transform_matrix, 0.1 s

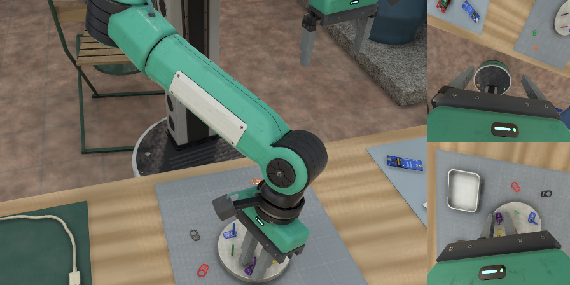R 804 -273 829, 5 -26 -97, -99 -17 0, 22. L 578 6 1026, 0 0 -100, 0 -100 0, 110. Camera 1110 -488 1426, -67 32 -67, 42 91 1
right matrix: 0.165 -0.985 0.048 0.804 -0.951 -0.171 -0.257 -0.273 0.262 -0.003 -0.965 0.829; gripper: 0.022
left matrix: 1.000 0.001 -0.003 0.578 0.001 -1.000 0.002 0.006 -0.003 -0.002 -1.000 1.026; gripper: 0.110

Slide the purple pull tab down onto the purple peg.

right matrix: 0.164 -0.985 0.050 0.804 -0.951 -0.171 -0.257 -0.274 0.262 -0.005 -0.965 0.855
left matrix: 1.000 0.001 -0.002 0.578 0.001 -1.000 0.001 0.007 -0.002 -0.001 -1.000 1.026
